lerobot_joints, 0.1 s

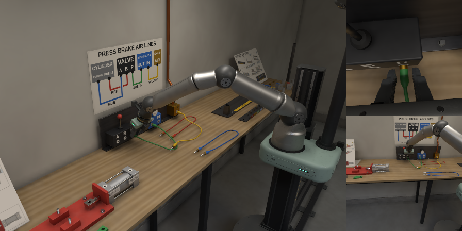R joints 45 56 -17 67 -7 34 43, 430 -643 909, 0 -50 -87, -100 -1 0, 25. Torso joints 526. Camera 1304 294 1598, -71 -56 -42, -62 78 2
{"j1.pos": 44.6, "j2.pos": 56.3, "j3.pos": -17.2, "j4.pos": 67.0, "j5.pos": -6.9, "j6.pos": 33.8, "j7.pos": 43.4, "grip.pos": 23, "t1.pos": 525.8}

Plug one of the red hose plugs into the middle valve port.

{"j1.pos": 44.5, "j2.pos": 53.2, "j3.pos": -16.7, "j4.pos": 70.7, "j5.pos": -7.3, "j6.pos": 32.7, "j7.pos": 41.7, "grip.pos": 23, "t1.pos": 526.0}
